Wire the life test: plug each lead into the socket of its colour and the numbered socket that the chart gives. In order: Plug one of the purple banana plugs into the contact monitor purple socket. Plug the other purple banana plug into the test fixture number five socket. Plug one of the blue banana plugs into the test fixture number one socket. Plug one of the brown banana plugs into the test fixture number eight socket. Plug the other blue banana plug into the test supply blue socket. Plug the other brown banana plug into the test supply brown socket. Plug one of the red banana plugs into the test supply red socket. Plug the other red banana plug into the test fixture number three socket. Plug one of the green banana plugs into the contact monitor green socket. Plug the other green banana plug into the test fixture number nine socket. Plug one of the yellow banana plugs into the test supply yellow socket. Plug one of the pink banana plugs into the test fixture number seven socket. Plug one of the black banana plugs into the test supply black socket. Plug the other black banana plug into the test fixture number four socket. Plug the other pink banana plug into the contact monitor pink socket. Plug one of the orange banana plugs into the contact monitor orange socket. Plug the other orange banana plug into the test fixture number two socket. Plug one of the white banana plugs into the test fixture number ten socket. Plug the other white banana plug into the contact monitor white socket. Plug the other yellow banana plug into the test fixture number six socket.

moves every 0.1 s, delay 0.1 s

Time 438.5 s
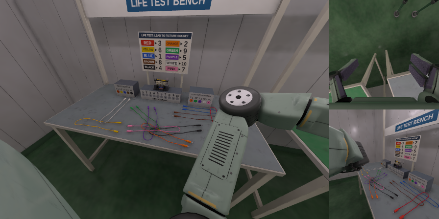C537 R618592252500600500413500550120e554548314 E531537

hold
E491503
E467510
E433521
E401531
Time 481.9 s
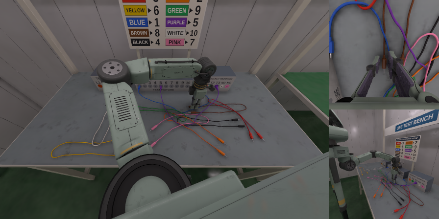C552 R545628357500600500509500400017e460559327 E482552

hold
hold
hold
hold
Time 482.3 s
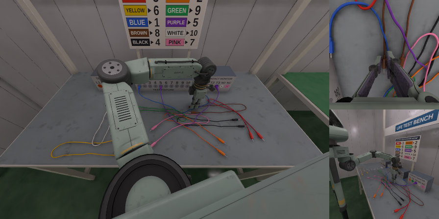C552 R545628357500600500509500400011e460559327 E482552

R500492500
R499482501500501500500
R496470502500507500500
R493463504499514500500
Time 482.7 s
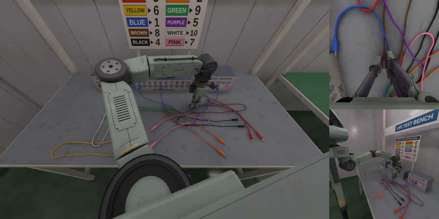C552 R545623357500600500507500400011e460557327 E482552

R486469507500527501500e493491494
R481481510500540501500e489498494
R477491513500547501500e486507495
R475495514500550501500e486512496
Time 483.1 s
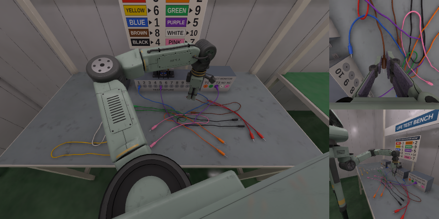C552 R537611361500600500454500411011e455555324 E482552

R475497514500550501500e486511495
R475498514500550501500e487510495
R477500515500549500500e488509495
R479502518501544500500
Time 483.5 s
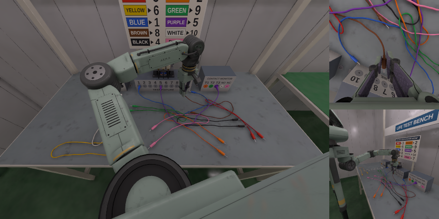C552 R528610366500600500410500456011e450559322 E482552

R484509523501534500500
R489516526500522501500
R495518523500511501500
R499513517501504500500
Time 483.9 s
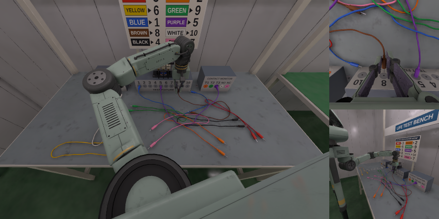C552 R521615376500600500400500498011e449564322 E482552

R500507509
hold
hold
hold
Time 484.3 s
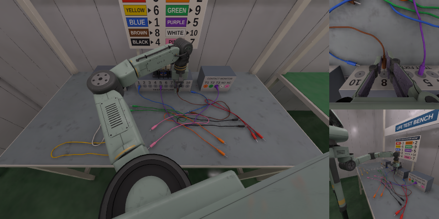C552 R521618380500600501400500500011e450567323 E482552

hold
R500500501
R500500502
R500500504499499500500
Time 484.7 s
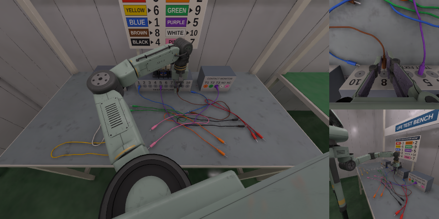C552 R521618380500600501400500500011e450567324 E482552

R500499505
R500500505
R500500506
R500500506
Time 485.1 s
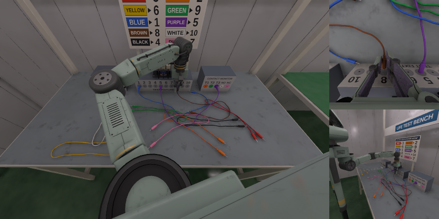C552 R521617382500600500400500499011e452567324 E482552

R500500506
R500500507
R500500508
R500500508e504497502
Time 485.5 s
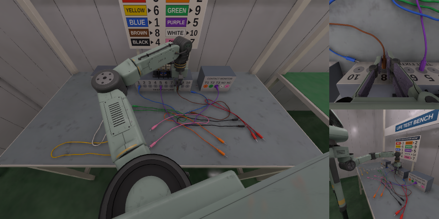C552 R521617384500600499400500499011e453567325 E482552

R500500510e503496501
R500500511
R500501512
R500501512
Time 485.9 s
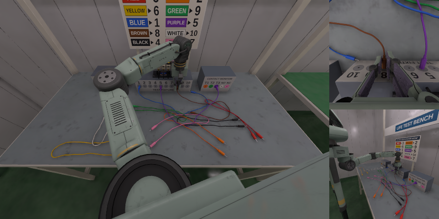C552 R521617385500600498400500499011e455566326 E482552

R500501514
R500501515
R500501500500500500500
hold
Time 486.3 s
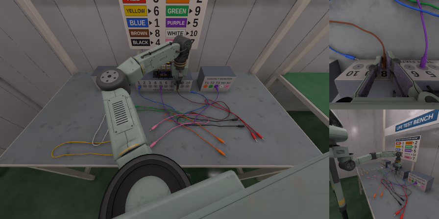C552 R521618387500600497400500499012e456567327 E482552

R500501500500500500500
hold
hold
hold
R500501499
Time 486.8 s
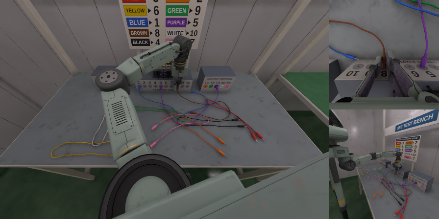C552 R521618386500600497400500499011e456567327 E482552

R500501498
hold
hold
R500501499499500500512
hold
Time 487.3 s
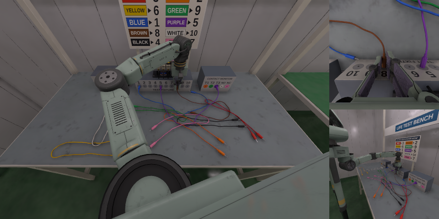C552 R521618386500600498400500499011e455567326 E482552

hold
R500500500
hold
hold
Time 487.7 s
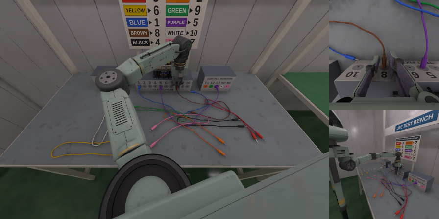C552 R521618386500600497400500499024e456567326 E482552

hold
hold
R500493495501500500500
R501485489501499500513
R505478482502495500500e493485494
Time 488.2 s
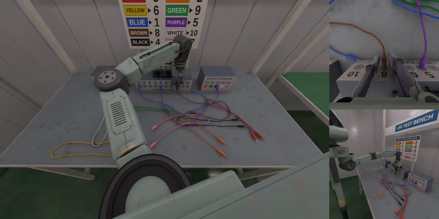C552 R521615384500600498400500498024e454566326 E482552

R511477479502489500500
R520485482501478500500
R529496489500468500500
R536502496499460500500e526492511
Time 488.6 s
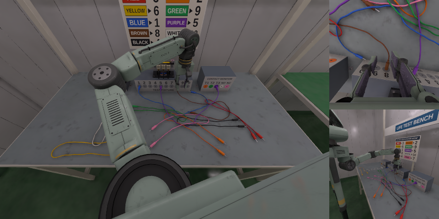C552 R528608377500600500403500475037e454561325 E482552

R538502503499455500500e532490512
R539501510500452500500e535493512
R535502516500455500500e537497512
R531508520500460500500e535501510
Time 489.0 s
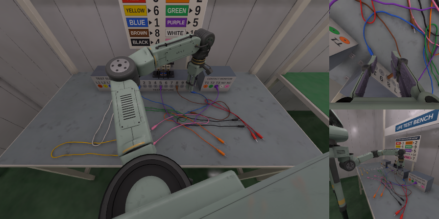C552 R544609379500600499439499421037e467558330 E482552

R525514519501467500500e529504508
R515518513501479500500
R505518506501491500500
R501512502
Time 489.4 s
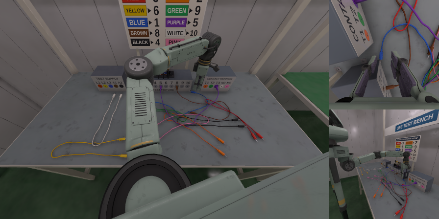C552 R552615386499600499475499403037e479559333 E482552

hold
hold
hold
hold
R500502500500505500507
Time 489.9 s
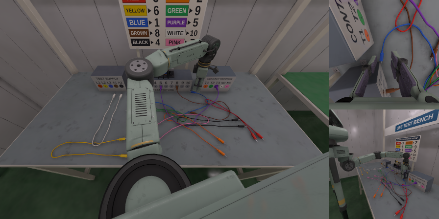C552 R553617386499600500476500403037e480561334 E482552

R499504499500510500500
R498507498500517500500
R498510498500520499500
R499517499500516499500e495508500
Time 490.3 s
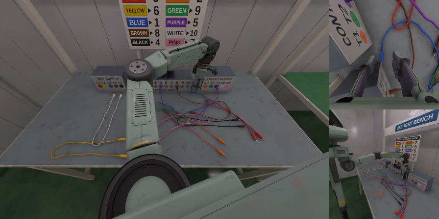C552 R552619386499600500463500407044e479562334 E482552

R499523500500508500500
R499521500
R500515500500500500460
R500508500500500500460
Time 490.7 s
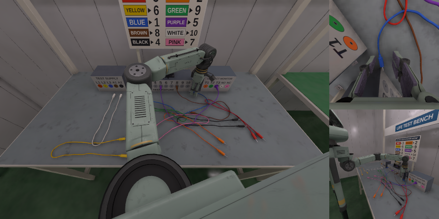C552 R552627385500600500449500414044e477567334 E482552

R500504500500500500460
R500501500500500500462
hold
hold
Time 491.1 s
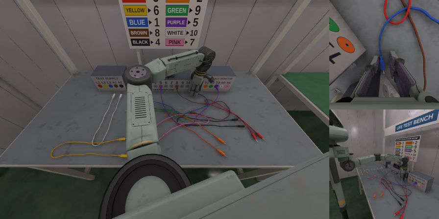C552 R552629385500600500449500414022e477568334 E482552

hold
hold
hold
R506497496
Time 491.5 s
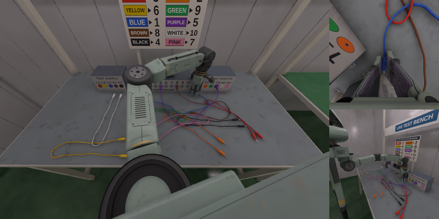C552 R552629385500600500449500414011e477568334 E482552

R511491493
R509477493
R503464493e501479497
R495461485
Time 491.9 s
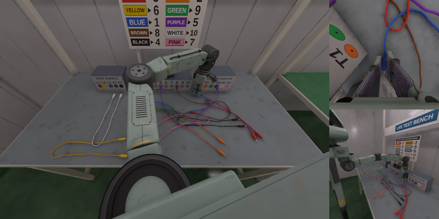C552 R555624383500600500449500414011e479566334 E482552

R488466475500501500500
R472478467499502500500
R456488465499503500500e449491481
R442496473e442495475
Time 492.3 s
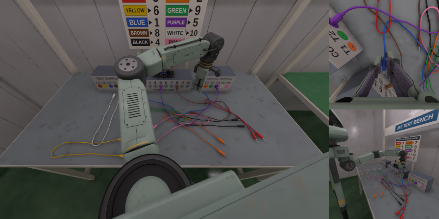C552 R549611374500600501448501415011e470558331 E482552

R434499482499502500500e442500471
R430500488498502500500e444503467
R429500491498502500500e449506465
R430501494499502501500e454506463
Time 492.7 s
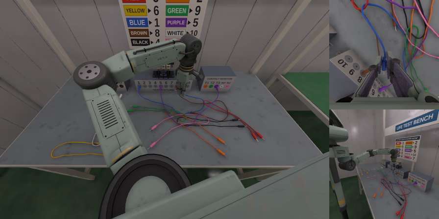C552 R523609365501600501445501417011e445557318 E482552

R429501496e458506461
R428500497500501501500e462507460
R428500499e467508461
R431501501e474507465
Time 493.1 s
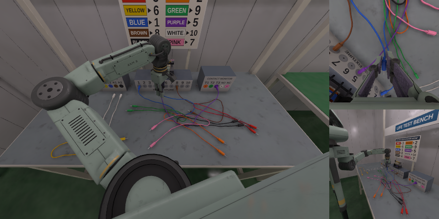C552 R489609362501600500443501418011e423561297 E482552

R429501502e478504466
R431500503e482504469
R429500503e485504472
R429500503e488503475
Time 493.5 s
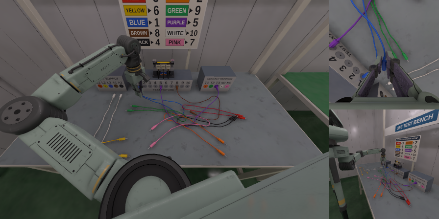C552 R463609363500600500443500418011e417563286 E482552

R429500502e491502480
R430500501e493503484
R430500500e495502488
R431500498e496501490
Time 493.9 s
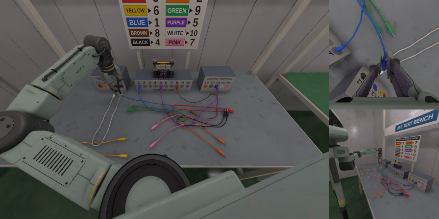C552 R432609364501600500443500418011e412564277 E482552

R430500494e496502489
R431500490e497499491
R431501487e498499494
R431500486e499499500
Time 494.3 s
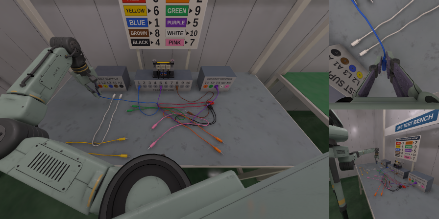C552 R403610361501600500443500418011e411565273 E482552

R432500486e501499504
R434500486e503498512
R441500488e506498517
R457500492e506498519
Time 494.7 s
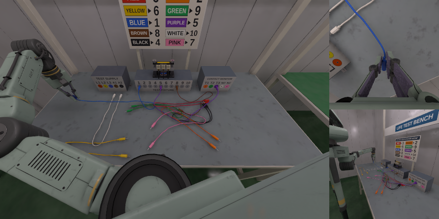C552 R374610354501600500443500418011e411565274 E482552

R473499496e506498514
R488499499
hold
R500500501
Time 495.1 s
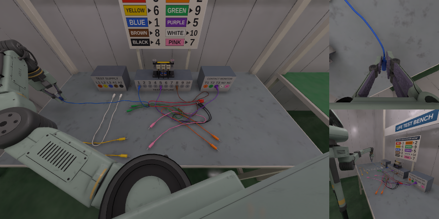C552 R360609351500600500443500418011e414564280 E482552

hold
hold
R507500503500504500500
R515501506500509500500
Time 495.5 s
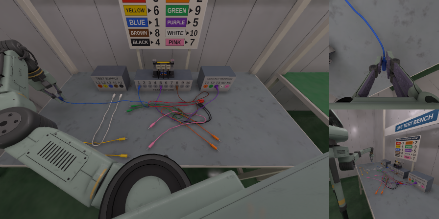C552 R360609352500600500443500418011e414564280 E482552

R528502510500516500500
R539503513500522499500
R547503516500526499500e497502493
R550503518500528499500e499500497
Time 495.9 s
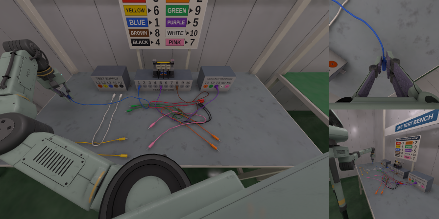C552 R372610356499600500426500433011e412566276 E482552

R552503518500530500500e500501501
R553504519500530499500e502503505
R550506520500528499500e503506512
R547507523500525499500e506504519
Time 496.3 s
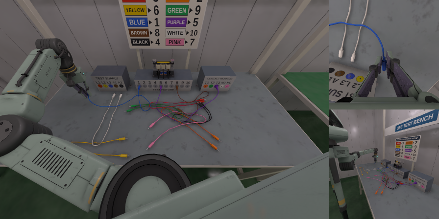C552 R396611365500600500403500475011e412566278 E482552

R536511526500518500500
R526514528500512500500
R516512524500506500500
R508510517
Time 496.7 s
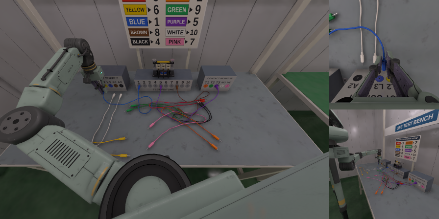C552 R410616376500600500400500499011e416568287 E482552

R503506509
hold
hold
R500499500
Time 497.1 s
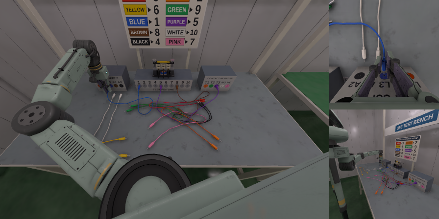C552 R412618379500600500400500500011e417569290 E482552

hold
hold
hold
R499500501501500499500
R499500502
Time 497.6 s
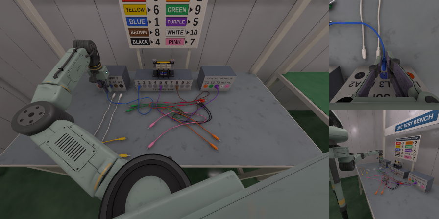C552 R412618379500600500400500500011e417569290 E482552

R500500503501499500500
R501500505
R500500506
R500500506
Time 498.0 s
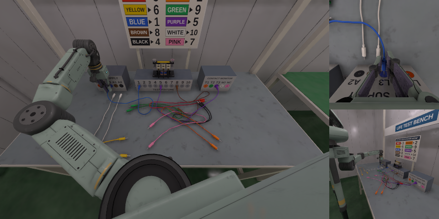C552 R411618381500600501400500499011e418570291 E482552

R500500506501501500500
R501500507
R501500508501500500500
R501500508
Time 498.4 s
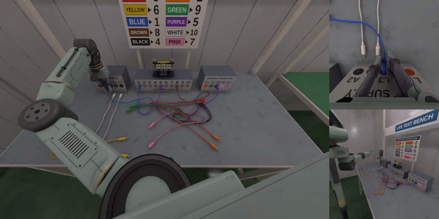C552 R411618383500600501400500499011e419570293 E482552

R501500509
R501500511
R501500512
R501500512
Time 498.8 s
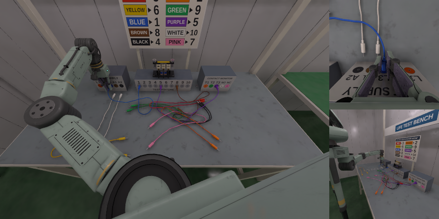C552 R411618384500600500400500499011e421570296 E482552

R501500513
R500501500501500500500
R500500498502500500500
hold
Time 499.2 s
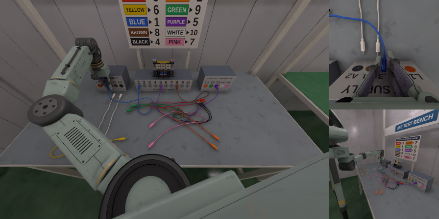C552 R411618385500600500400500499011e421570296 E482552

hold
hold
hold
R501499497501500500500
hold
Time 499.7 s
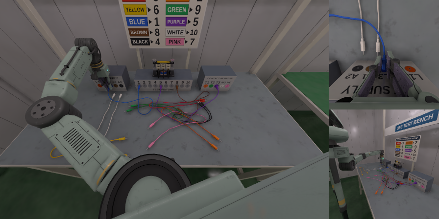C552 R411618385500600501400500499011e421570295 E482552

hold
R501499497499501500512
hold
R501499498500500499500
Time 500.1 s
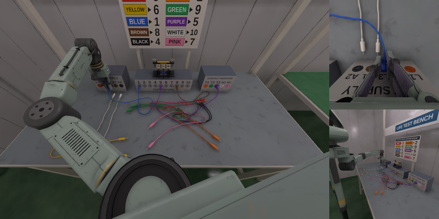C552 R412618384500600501400500499016e420570294 E482552

hold
hold
hold
hold
hold
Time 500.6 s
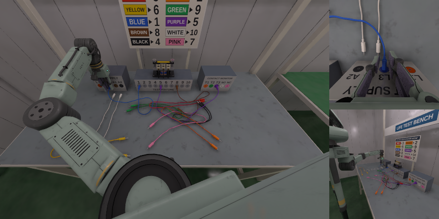C552 R412618384501600502400501499023e420570294 E482552

R500493496
R501485490499500500513
R508477482498499500500
R518475478498497500500
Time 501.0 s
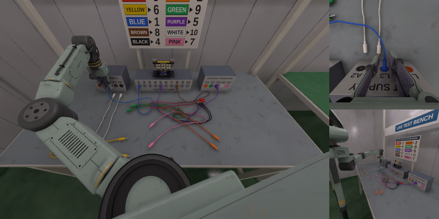C552 R412614382501600501400501499026e419569293 E482552

R535482478499494500500e492489483
R552491480499491500500e494493487
R561499482499490500500e496500492
R565501483499489500500e499500498
